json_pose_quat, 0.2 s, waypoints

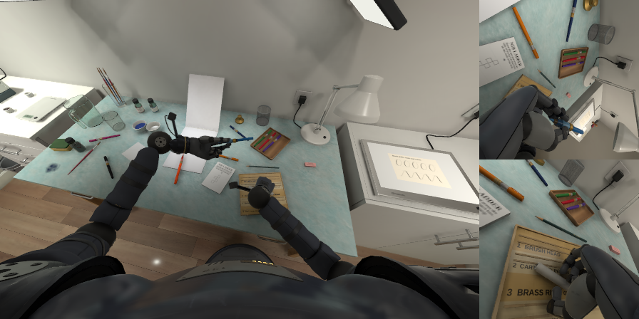R 418 -90 5, 0 0 -100, 92 -38 0, 13, tips 18 27 106, 17 67 107, 6 43 74, -10 40 66, -22 39 59. L 510 47 252, 3 -98 17, -34 15 93, 5, tips 15 -33 124, 24 -53 126, 6 -54 125, -10 -40 61, -20 -36 57. Base. Head 0 55. Camera 122 0 700, 57 0 -82, 0 -100 0
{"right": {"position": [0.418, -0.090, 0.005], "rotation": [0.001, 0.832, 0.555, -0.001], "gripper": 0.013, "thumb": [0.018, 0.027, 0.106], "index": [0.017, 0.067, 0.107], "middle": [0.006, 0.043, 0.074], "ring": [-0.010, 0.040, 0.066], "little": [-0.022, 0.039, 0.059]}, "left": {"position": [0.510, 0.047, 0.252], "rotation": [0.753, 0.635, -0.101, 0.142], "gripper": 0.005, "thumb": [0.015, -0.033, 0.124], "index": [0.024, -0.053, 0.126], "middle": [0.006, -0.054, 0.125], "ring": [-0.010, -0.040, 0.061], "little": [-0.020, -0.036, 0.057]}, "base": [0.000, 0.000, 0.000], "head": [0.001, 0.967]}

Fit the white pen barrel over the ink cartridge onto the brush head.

{"right": {"position": [0.418, -0.089, 0.005], "gripper": 0.006, "thumb": [0.018, 0.032, 0.106], "index": [0.018, 0.062, 0.107], "middle": [0.006, 0.044, 0.074], "little": [-0.021, 0.039, 0.058]}, "left": {"rotation": [0.752, 0.634, -0.104, 0.143], "gripper": 0.000, "thumb": [0.016, -0.048, 0.119], "index": [0.022, -0.046, 0.123], "middle": [0.005, -0.046, 0.121], "little": [-0.019, -0.036, 0.057]}, "head": [0.006, 0.961]}
